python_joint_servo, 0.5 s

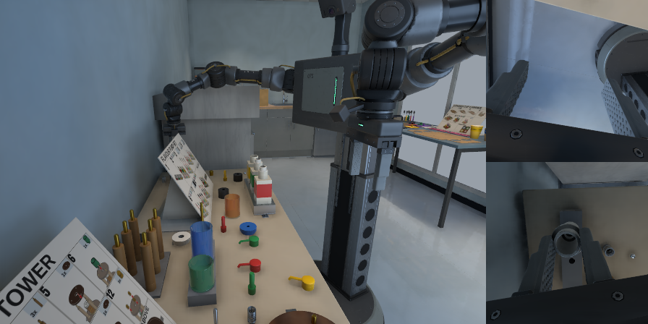R joints 101 39 -136 57 -67 14 -152, 590 -574 167, -3 -26 -96, -99 15 -1, 27. L joints 135 64 -132 117 -81 16 -62, 417 462 299, 0 0 -100, -33 -94 0, 78. Torso joints 805. Base. Camera 870 804 486, -42 -86 -29, -89 45 -1
right.servo_j([1.757, 0.681, -2.372, 0.991, -1.178, 0.244, -2.659])
right.gripper.move(0.027)
left.servo_j([2.357, 1.115, -2.309, 2.045, -1.416, 0.279, -1.080])
left.gripper.move(0.078)
torso.move(0.805)
base.move(0.000, 0.000, 0.000)

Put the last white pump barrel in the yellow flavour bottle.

right.servo_j([1.812, 0.690, -2.374, 1.021, -1.220, 0.248, -2.664])
right.gripper.move(0.020)
left.servo_j([2.358, 1.117, -2.309, 2.045, -1.417, 0.279, -1.080])
